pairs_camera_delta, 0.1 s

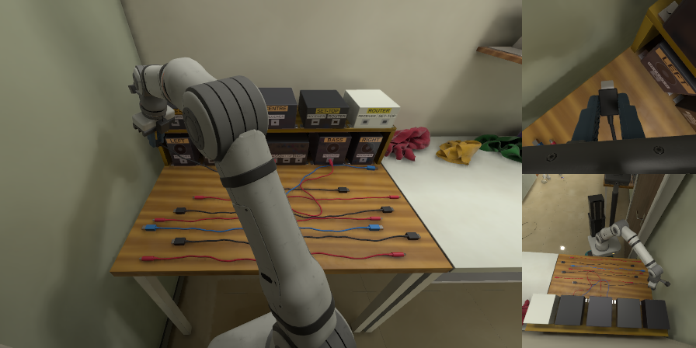R -347 -109 717, -31 57 76, 54 -55 63, 20. Base. Head -21 41. Camera 1359, 0 -76 -66

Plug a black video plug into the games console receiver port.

position x=+3 y=-22 z=-18 rotation rx=+0.0 ry=+7.2 rz=+6.2 grip=-20 | base forward=+0 left=+0 turn_left=+0.0
